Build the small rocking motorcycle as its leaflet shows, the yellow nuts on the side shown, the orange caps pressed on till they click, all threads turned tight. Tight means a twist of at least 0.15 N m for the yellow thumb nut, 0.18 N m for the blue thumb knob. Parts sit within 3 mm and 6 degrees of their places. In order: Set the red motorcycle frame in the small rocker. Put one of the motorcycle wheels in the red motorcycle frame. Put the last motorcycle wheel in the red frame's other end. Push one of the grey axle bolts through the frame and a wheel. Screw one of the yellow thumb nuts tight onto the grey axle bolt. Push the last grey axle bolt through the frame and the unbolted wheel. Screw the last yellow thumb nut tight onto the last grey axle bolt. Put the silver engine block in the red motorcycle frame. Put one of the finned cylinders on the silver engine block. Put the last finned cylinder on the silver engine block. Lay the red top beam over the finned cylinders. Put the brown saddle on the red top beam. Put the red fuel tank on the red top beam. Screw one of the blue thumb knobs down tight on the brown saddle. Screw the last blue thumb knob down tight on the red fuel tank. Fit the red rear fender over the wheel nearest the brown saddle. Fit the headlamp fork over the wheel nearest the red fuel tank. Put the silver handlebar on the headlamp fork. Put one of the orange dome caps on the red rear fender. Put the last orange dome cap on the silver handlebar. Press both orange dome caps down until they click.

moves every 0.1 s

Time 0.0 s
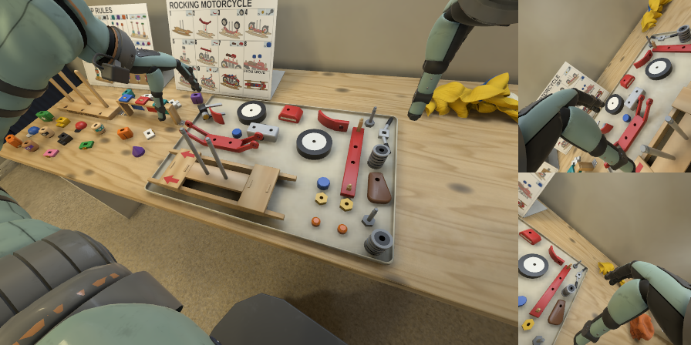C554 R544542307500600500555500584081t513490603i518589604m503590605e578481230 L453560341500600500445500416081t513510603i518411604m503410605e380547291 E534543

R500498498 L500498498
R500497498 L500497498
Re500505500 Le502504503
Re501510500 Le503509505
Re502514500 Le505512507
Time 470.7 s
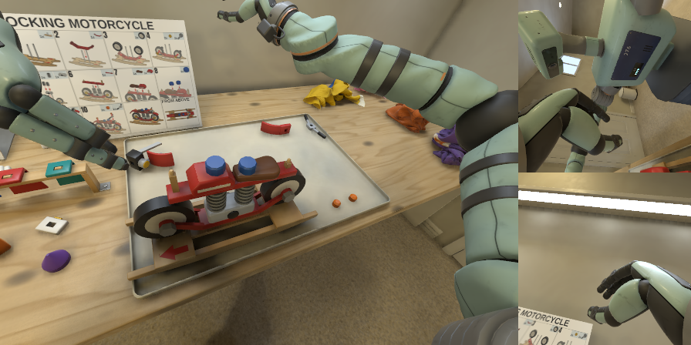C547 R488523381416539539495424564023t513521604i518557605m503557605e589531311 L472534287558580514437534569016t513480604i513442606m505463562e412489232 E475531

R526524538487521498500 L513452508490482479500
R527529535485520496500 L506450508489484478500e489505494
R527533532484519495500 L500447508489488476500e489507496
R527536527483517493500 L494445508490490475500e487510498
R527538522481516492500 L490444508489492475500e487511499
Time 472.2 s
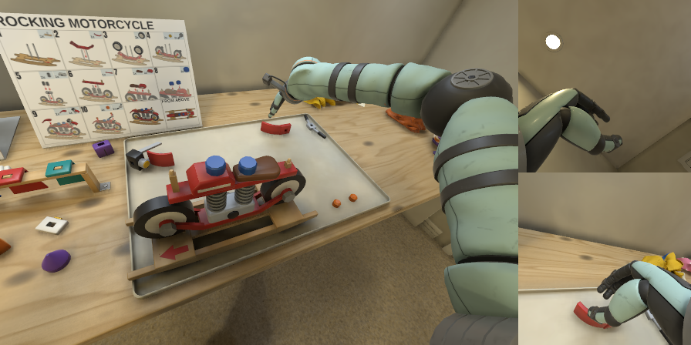C547 R524590401467594510526499596023t513521604i518557605m503557605e576528315 L448451295595473514526596510016t513480604i513442606m505463562e396499225 E475531

R500508498 L459461495494506472500
L458464495495506473500
L454474495496508473500
L451482495498510472500
L448488494500511472500e495512505
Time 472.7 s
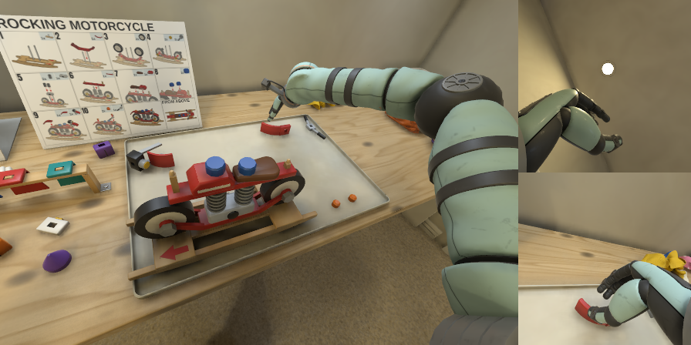C547 R523593401467594508526500596023t513521604i518557605m503557605e574529316 L420432292569427503573568494016t513480604i513442606m505463562e393504225 E475531

L446492493500511472500e495511504
L446492492501511472500e496510504
L447493492502512472500e497509505
L448497493502512472500e497509504
L450502493502512472500e497508504
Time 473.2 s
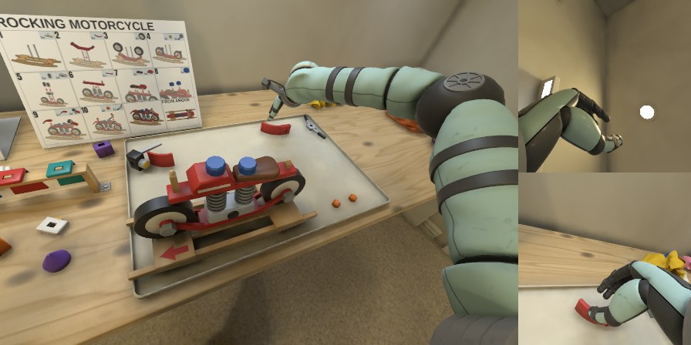C547 R524592401467594509526500596023t513521604i518557605m503557605e575529316 L392429289529405491593530478016t513480604i513442606m505463562e390508225 E475531

L454511495504512473500e497510505
L457519496506512473500
L459525497507511473500
L461528497507511473500
L462530497507511473500
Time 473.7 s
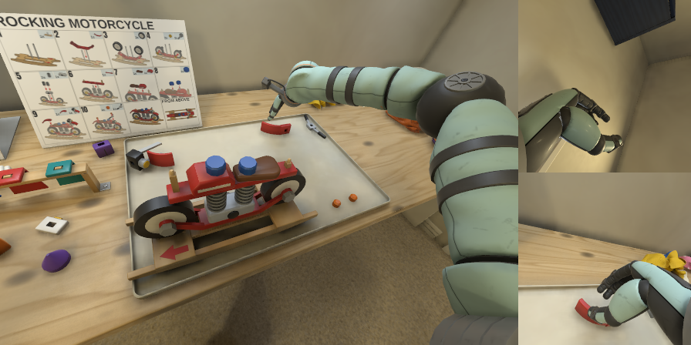C547 R524592401467594509526500596023t513521604i518557605m503557605e575529316 L365441286472406480588483456016t513480604i513442606m505463562e388514226 E475531

L462530496507511473500
L465530496508511473500
L469532497509510473500e498507503
L477536498509508473500
L485540498509507473500
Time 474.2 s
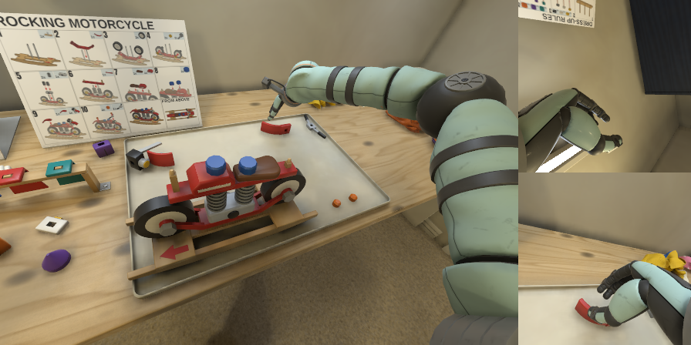C547 R524592401467594509526500596023t513521604i518557605m503557605e575529316 L347462285427436476561453436016t513480604i513442606m505463562e385520226 E475531

L490543500509506473500
L492544500509505473500
L493544499509505472500
L494544499510505472500
L496543499509504473500e498515503
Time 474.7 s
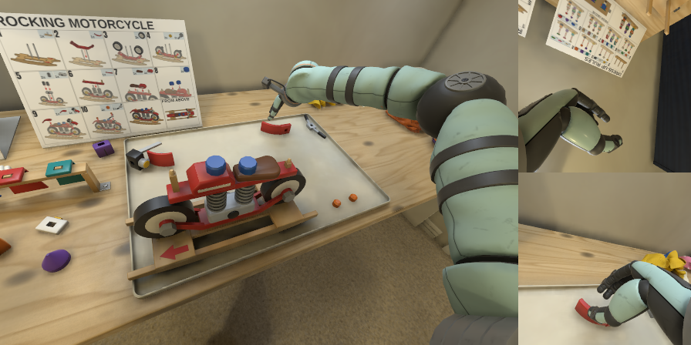C547 R524592401467594509526500596023t513521604i518557605m503557605e575529316 L342489285403486479525443422016t513480604i513442606m505463562e383530228 E475531

L499541499509503473500
L507539498508502472500
L515538497507501471500
L520535497507500471500e500508503
L523533497506499471500e494496485
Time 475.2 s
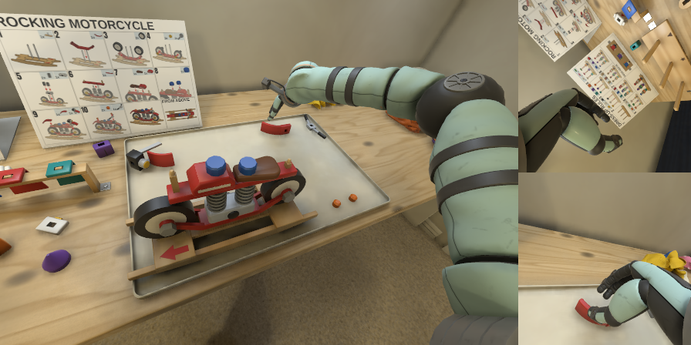C547 R524592401467594508526500596023t513521604i518557605m503557605e575529316 L349513285410540484494450414016t513480604i513442606m505463562e382537229 E475531

L524534495506499471500e490490474
L524534494506499471500e491496475
L524533494505499470500e494503483
L525529495505499470500
L528522494504499470500
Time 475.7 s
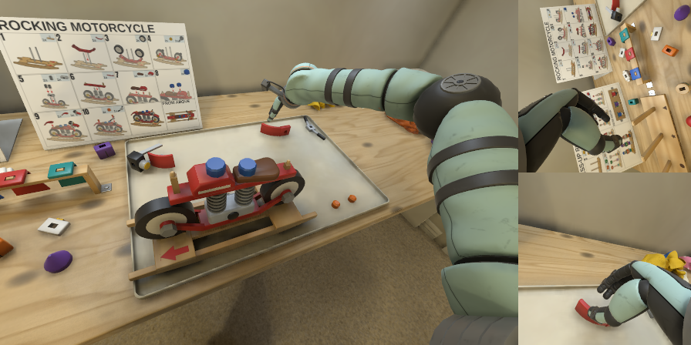C547 R523593401467594509526500597023t513521604i518557605m503557605e574530316 L362532284439579488474466409016t513480604i513442606m505463562e377537216 E475531

L528515493502499472500
L518506495501499482500
hold
hold
hold
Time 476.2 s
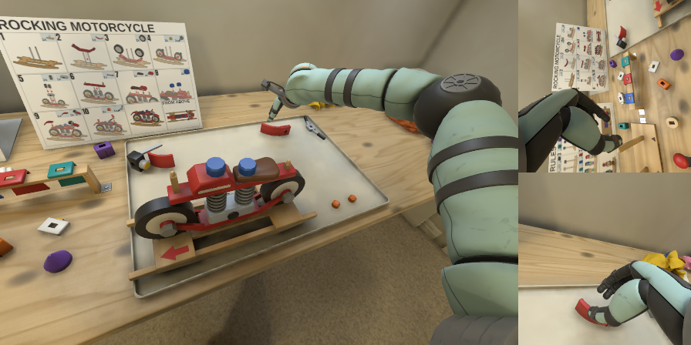C547 R523593401467594509526500596023t513521604i518557605m503557605e574530316 L370537282463592489468476409016t513480604i513442606m505463562e376537212 E475531

L515501495500499487500
L530504491500498475500
L534504489500497471500
L533505489500497471500
L531505491500498472500e497514490
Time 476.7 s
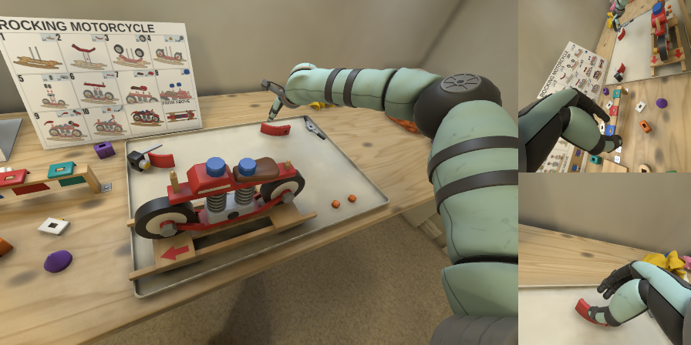C547 R523593401467594509526500596023t513521604i518557605m503557605e574530316 L387540278507599488464491407016t513480604i513442606m505463562e375538206 E475531

L528505492500499474500e497516492
L521504494500499481500
L513501495500499488500
L507499496
hold
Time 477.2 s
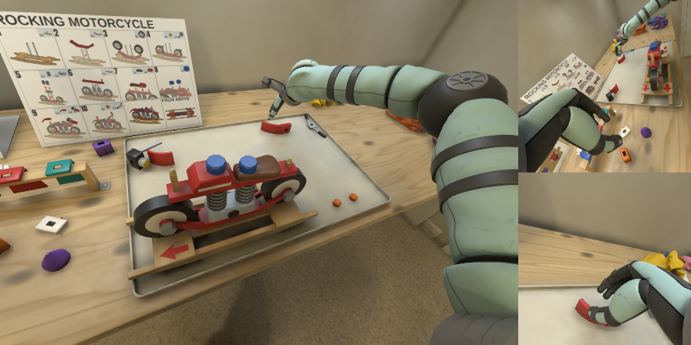C547 R524592400467594509526500596023t513521604i518557605m503557605e575529316 L396540275531594488464500407016t513480604i513442606m505463562e375542200 E475531

hold
L501499500
hold
hold
hold
L502499498
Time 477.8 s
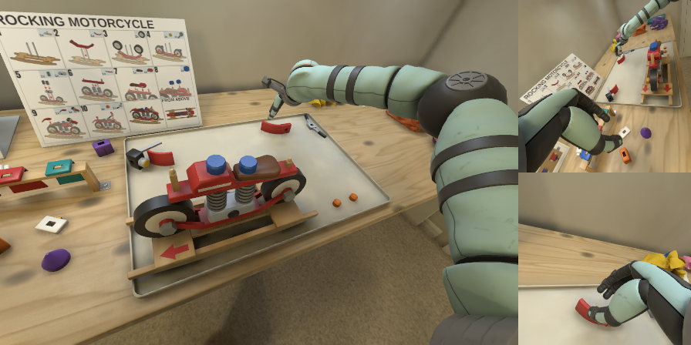C547 R524592400467594509526500596023t513521604i518557605m503557605e575529316 L396540275531594488464500407016t513480604i513442606m505463562e375542200 E475531

hold
hold
hold
R501503499
R501508499
